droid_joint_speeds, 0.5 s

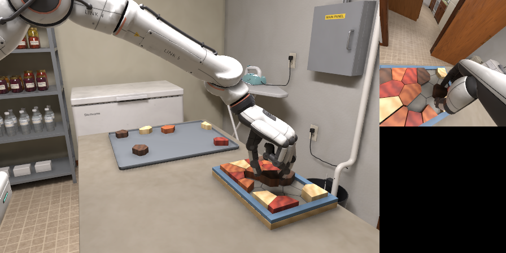R joints -2 47 72 -52 45 58, 837 -49 926, -1 1 -100, 75 -66 -1, 23, tips 21 36 177, 22 97 178, 9 63 92, -15 60 82, -31 59 75. Torso joints 554. Base. Camera 388 -586 1283, 35 88 -32, 93 -38 -2

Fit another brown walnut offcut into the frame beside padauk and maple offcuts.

[0.05, 0.05, -0.06, -0.03, 0.03, 0.04, 0.94, 0.000, 0.000, 0.000, 0.000, 0.000, 0.000, 0.000, 0.000, 0.000, 0.000, 0.000, 0.000, 0.000, 0.000, 0.000, 0.000, 0.000, 0.000, 0.000]
